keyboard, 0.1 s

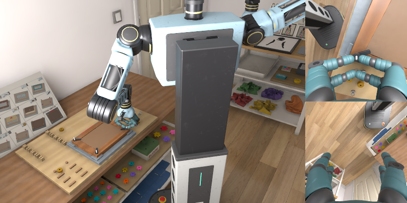R 463 480 1300, 0 100 0, -99 0 -14, 112, tips 19 -66 131, 19 66 131, -19 66 131, -19 -66 131. L -162 852 1059, 0 100 0, -97 0 25, 7, tips 19 12 109, 19 -11 109, -19 -7 110, -19 5 108. Base. Camera 904, -2 55 83, 100 4 0

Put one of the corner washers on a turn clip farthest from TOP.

L> z4 thumb 0 2 0 index 0 -3 0 middle 0 -3 0 ring 0 3 0
